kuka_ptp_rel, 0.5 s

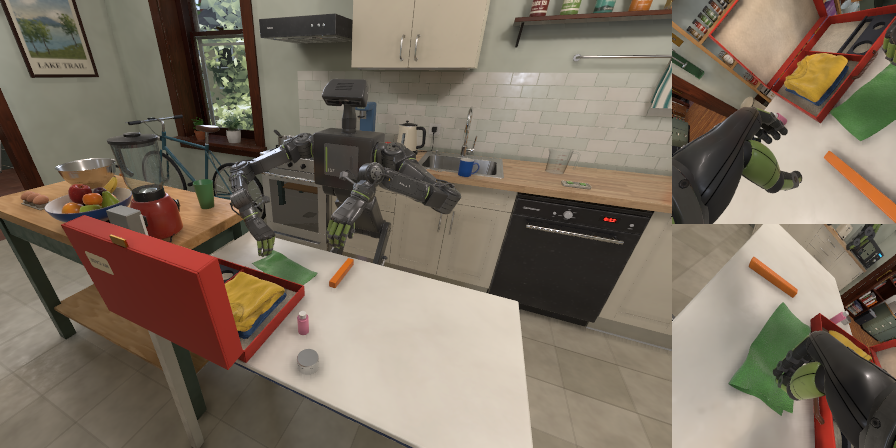R joints 64 43 -73 91 94 -58 -40, 494 -118 848, 1 2 -100, 20 98 2, 0, tips 13 42 123, 22 50 126, 4 50 126, -13 50 122, -28 53 109. L joints 67 52 -52 110 64 -80 30, 515 207 999, 0 -1 -100, -94 34 -1, 60, tips 15 -9 124, 21 -84 125, 4 -84 126, -13 -84 122, -28 -87 109. Torso joints 399. Base. Camera 1263 560 1469, -80 -40 -45, -45 89 1

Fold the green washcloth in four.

R: PTP_REL {A1 -0.42, A2 0.30, A3 0.13, A4 -0.36, A5 0.27, A6 0.10, A7 -0.88}
R: GRIP(41.6)
R: SET_thumb({thumb_x 0.0, thumb_y -28.5, thumb_z 0.9})
R: SET_index({index_x 0.3, index_y 27.8, index_z 0.6})
R: SET_middle({middle_x 0.9, middle_y 22.6, middle_z 0.7})
R: SET_ring({ring_x 0.1, ring_y 26.4, ring_z 0.0})
R: SET_little({little_x -0.3, little_y 22.8, little_z 0.3})
